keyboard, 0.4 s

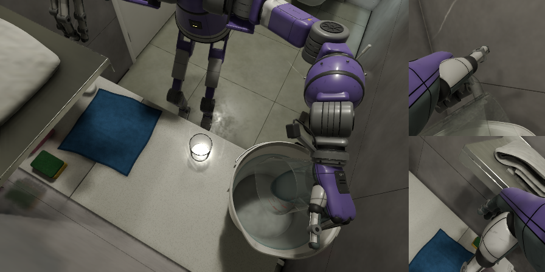R -205 356 409, 0 100 0, -25 0 -97, 96, tips 15 -12 123, 21 106 124, 4 106 125, -13 107 122. L 217 483 5, -34 76 -55, -33 45 83, 0, tips 68 -94 79, 22 -45 57, 5 -44 53, -12 -44 53. Camera 834, 5 92 38, 100 -5 0

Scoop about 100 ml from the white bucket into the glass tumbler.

L> d12 r46 w3 k7 q3 j8
